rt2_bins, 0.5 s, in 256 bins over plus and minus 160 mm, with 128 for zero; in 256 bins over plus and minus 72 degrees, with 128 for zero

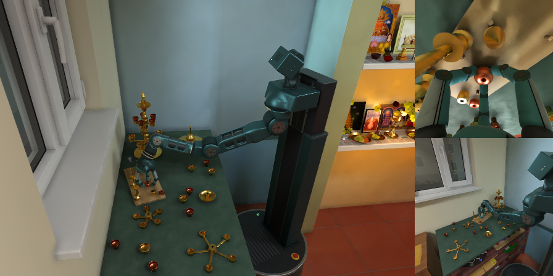R 676 -212 30, -1 0 -100, -98 -18 1, 31, tips 0 -23 152, 20 12 152, -21 12 152. Base. Camera 980 967 1019, -41 -75 -51, -89 46 3

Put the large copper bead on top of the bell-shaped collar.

0 128 128 142 128 128 128 227 128 128 128 126 128 128 129 127 128 128 128 128
